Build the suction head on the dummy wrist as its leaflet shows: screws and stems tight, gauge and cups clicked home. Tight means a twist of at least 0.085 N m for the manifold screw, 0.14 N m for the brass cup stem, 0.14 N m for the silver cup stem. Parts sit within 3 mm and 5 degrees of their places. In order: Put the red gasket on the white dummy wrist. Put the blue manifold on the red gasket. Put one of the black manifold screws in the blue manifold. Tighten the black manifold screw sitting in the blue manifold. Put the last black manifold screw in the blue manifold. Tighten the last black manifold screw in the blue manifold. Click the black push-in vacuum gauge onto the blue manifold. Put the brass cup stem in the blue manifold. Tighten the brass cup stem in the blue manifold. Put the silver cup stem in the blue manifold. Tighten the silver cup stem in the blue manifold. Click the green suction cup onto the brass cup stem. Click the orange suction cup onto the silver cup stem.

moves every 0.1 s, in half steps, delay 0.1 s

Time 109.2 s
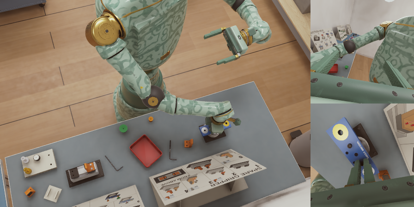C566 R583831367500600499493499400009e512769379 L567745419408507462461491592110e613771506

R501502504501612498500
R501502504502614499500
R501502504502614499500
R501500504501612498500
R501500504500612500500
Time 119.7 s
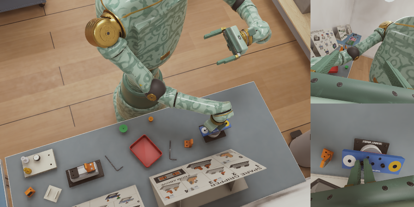C566 R583831367501600499582500558009e514776390 L567745419408507462461491592110e613771506

R503498503501604498500
R503498503501598498500
R501498502501562498500
R501498502500524500500
hold
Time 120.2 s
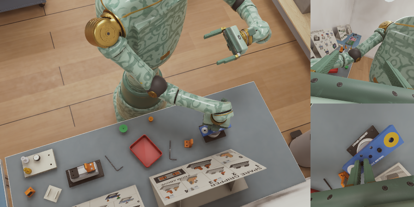C566 R583831367501600500598499481009e515777394 L567745419408507462461491592110e613771506

hold
R502498501501540498500
R502498501501572498500
R501498502500556500500
hold
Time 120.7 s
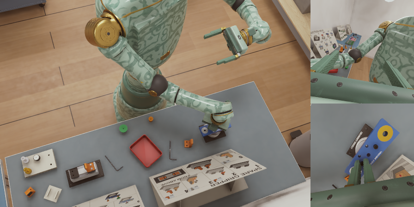C566 R583831367500600500589500455008e516777396 L567745419408507462461491592110e613771506

hold
hold
R502498501501502498510
hold
hold
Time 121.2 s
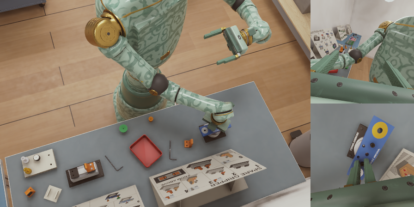C566 R583831367501600500585499447018e516777396 L567745419408507462461491592110e613771506

hold
R498500499
hold
hold
hold
R499490502
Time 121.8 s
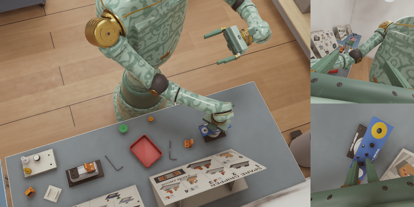C566 R583831367501600500584499446018e516777396 L567745419408507462461491592110e613771506

R498478499500496500500
R493470496500484500500
R488466490499468498500e488508490
R479470485499444496500e476516482
R470478480497424495500
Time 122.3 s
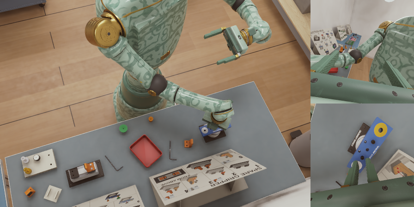C566 R582825366502600500592498462018e515778396 L567745419408507462461491592110e613771506

R467484479497412495500
R465488479495406494500
R464494483495404496500
R460496486493404496500
R459496490491404495500e444516464
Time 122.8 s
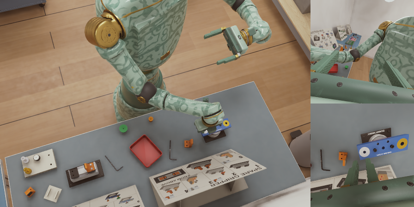C566 R571821360509600499585493552018e502785389 L567745419408507462461491592110e613771506

R461498490492406493500e442514463
R458500493491406495500
R457500497489406495500
R458500502487404494500
R455502503487404496500
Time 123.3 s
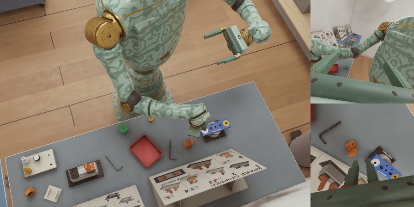C566 R561821359515599499522498597018e489788382 L567745419408507462461491592110e613771506

R455502505485406495500
R454502507485406495500e439506488
R453502511483406495500e437506493
R452502514481406494500e435502493
R450504518481406494500e431500493
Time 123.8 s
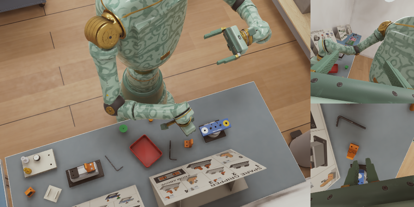C566 R548821361521598498433516572018e469789377 L567745419408507462461491592110e613771506

R450504520479408494500e431498493
R449504522478410495500e432496496
R451504523478414495500e435492499
R460502521480428496500e443492501
R467502519484442497500e454492501
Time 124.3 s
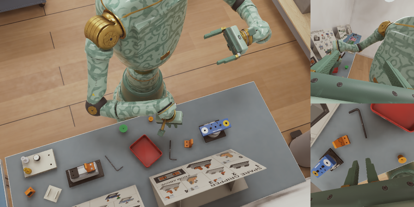C566 R536822366527596498404527505018e454789376 L567745419408507462461491592110e613771506

R475502513490458499500e466494500
R484502510494474498500
R493500504496488499500
hold
hold
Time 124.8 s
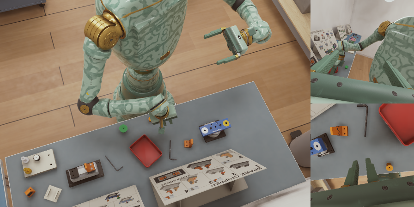C566 R531823369529596498407527476018e446787376 L567745419408507462461491592110e613771506

hold
B499498499
R499500502 B498493496
B497488493
R496500499 B495483490
B493479488
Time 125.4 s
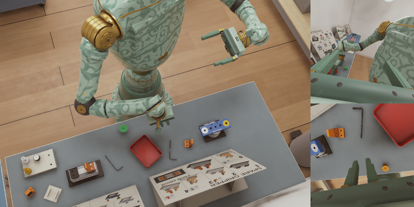C566 R527823367528596498406527478018e442787375 L563745417407507463462491592110e611771503

B492475485
B491470482
B489466480
B488463479
B487460477
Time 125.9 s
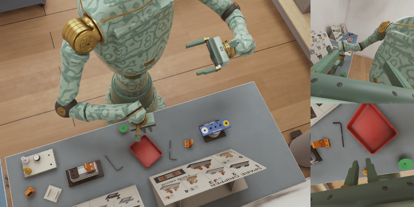C566 R506823359528596496405527484018e423787373 L545745406405507469468491594110e600771490

B486457475
B485455473
B485453472
B484452472
B484452472
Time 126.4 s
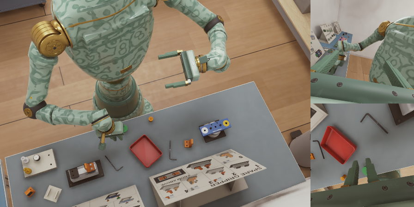C566 R472823348528596493404527493018e392787370 L516745391403507478478491597110e579771470

B484451472
B484451472
B485453472
B485454473
B485456474
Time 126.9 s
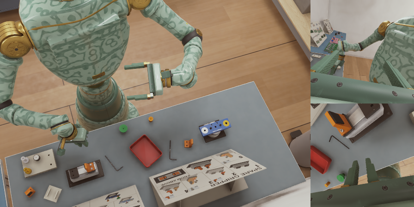C566 R431823340527596490404527504018e351787372 L479745378401507490489491599110e549771448

B486458476
B488461477
B489464479
B490468481
B491472484
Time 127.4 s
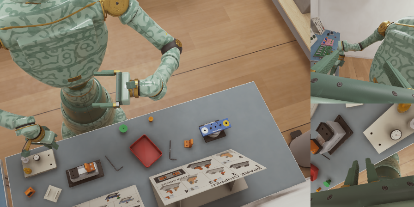C566 R404823338526596488404527511018e329787375 L455745372400507497496491599110e531771437

B492476486
B494481489
B496486491
B497490494
hold
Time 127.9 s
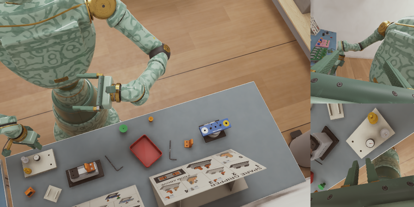C566 R388823337525596487405527516018e313787378 L440745369400508502501491600110e519771430

hold
hold
hold
hold
hold
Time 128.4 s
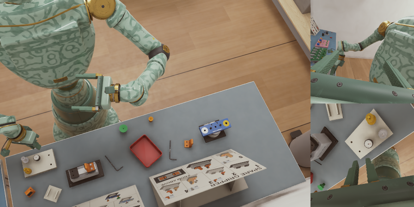C566 R387823337525596487405527516018e312787378 L440745369400507502501491600110e517771429

hold
hold
R499502498496486501523
R498506493491470501500
R495510488484450504500
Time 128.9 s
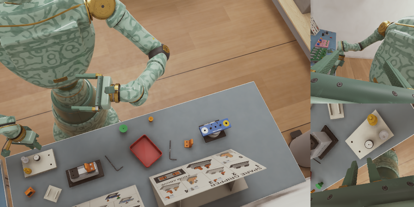C566 R387823337526596487404527508039e311787378 L440745369400507502501491600110e517771429

R494514486478432504500e485492500
R493518483474420504500e483490501
R493520481473418506500e482488499
R493520481471420506500e485486495
R493522483473424506500e484488497
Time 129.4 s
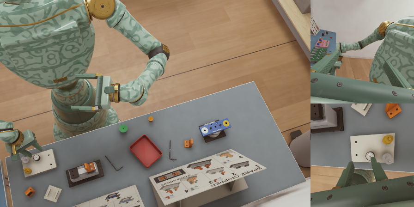C566 R386828332530594485420517443041e308784377 L440745369400507502501491600110e517771429

R493520488475436505500e488492498
R497518491480448504500e492494500
R496518493486464504500
R497514495491480501500
R498510499496492501500
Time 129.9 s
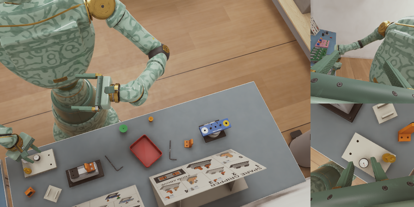C566 R385833329533593484456500410041e305782377 L440745369400507502501491600110e517771429

hold
hold
R502498501
R502500501
R500514500501500498500
R500526500
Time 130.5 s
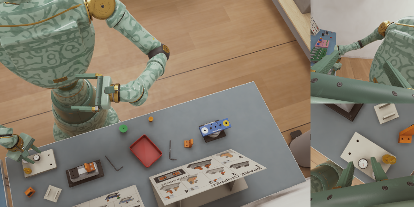C566 R385834329534593483458499409041e305782377 L440745369400507502501491600110e517771430

R499528502
R499522502
R500512500
hold
hold
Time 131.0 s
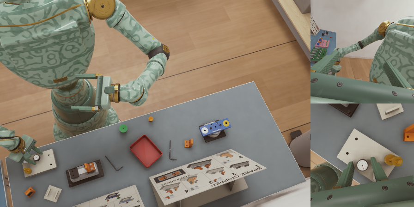C566 R385840329534593484458500409041e306784378 L440745369400507502501491600110e517771429

R500498500500500500460
hold
hold
R499500502
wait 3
R500482500
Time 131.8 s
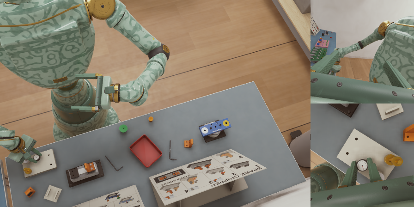C566 R385840329534593484458500409025e306784378 L440745369400507502501491600110e517771429

R502464501
R516450501500506500500e508498488
R535444502502514501500e528508483
R559444506501524502500
R575448506499532502500
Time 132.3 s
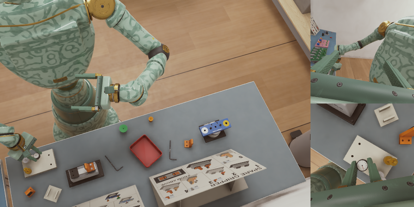C566 R388831329533593482453500412025e308783376 L440745369400507502501491600110e517771429

R573460508500530500500
R559470506500524500500
R541480504500518500500
R526488504500512500500
R512494502
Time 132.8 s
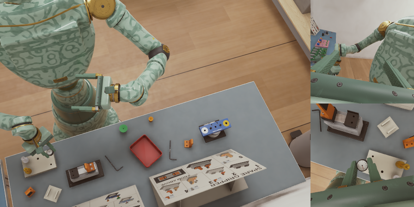C566 R405821331527593475433500426025e326788371 L440745369400507502501491600110e517771429

hold
hold
hold
R499500502 B500502501
B502507504
B504514507
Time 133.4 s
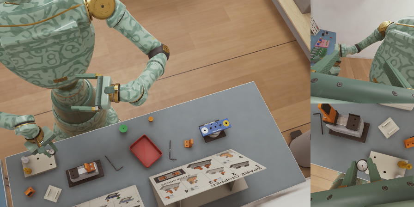C566 R407821331527593475432500427025e328789370 L440745369400508501501491600110e519771430

B506523512
B509531516
B511537519
B512544523
B513550526
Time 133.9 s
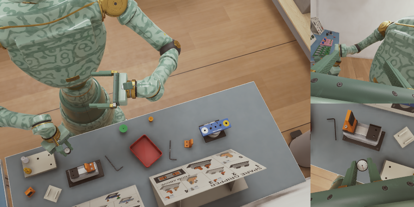C566 R429821333528593476436500423025e351789368 L460745373400507496495491599110e537771439

B514555529
B515560531
B516564532
B517566534
B517567535
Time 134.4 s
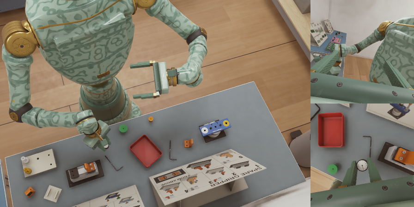C566 R468821340531593479444500417025e383789367 L495745383401507486485491598110e562771455

B517567535
B517566534
B517565533
B516563532
B515559531
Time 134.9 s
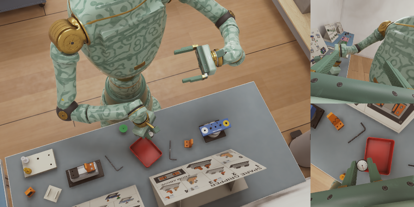C566 R517821355533593483455500411025e429789370 L539745401404507473473491596110e596771481

B514554528
B513549525
B512543522
B510536519
B508529516
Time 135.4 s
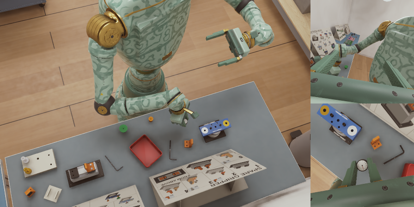C566 R554820371534593487465500406025e465789377 L571745419407507464463491593110e619771504

B506522511
B504514507
hold
hold
hold
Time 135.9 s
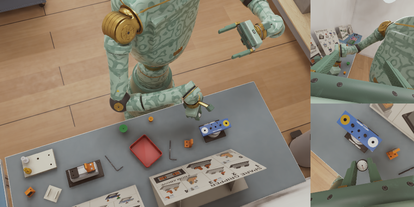C566 R567820378535593488468500405025e478789380 L582745426408507460460491591110e627771513

hold
hold
R514496496500502500500
R528492490500504500500
R548490481500506500500
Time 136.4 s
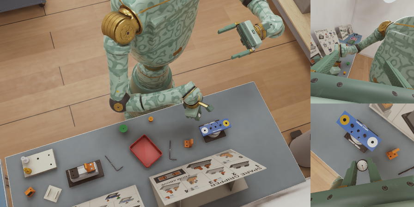C566 R568820377535593488468500405025e479788380 L582745426408507460460491591110e627771513

R563490478498508499500
R570492475498510499500
R568496475499510498500
R557504478499510498500
R543512484e540496512
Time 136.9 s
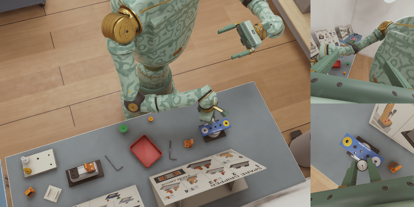C566 R583819371534593485461500408025e495786380 L582745426408507460460491591110e627771513

R526516491499504498500
R511516497
hold
R499502502500500500500
hold
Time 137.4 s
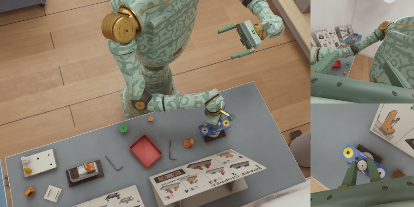C566 R590822369534592483457499410025e500785382 L582745426408507460460491591110e627771513

hold
hold
hold
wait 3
R500502500
R500506500
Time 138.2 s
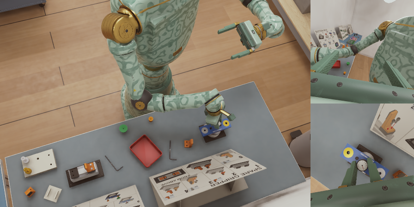C566 R590822369534593483457499410025e500785382 L582745426408507460460491591110e627771513

R500508500501500502500
R498510501
R499510502
R498510499
R498508499
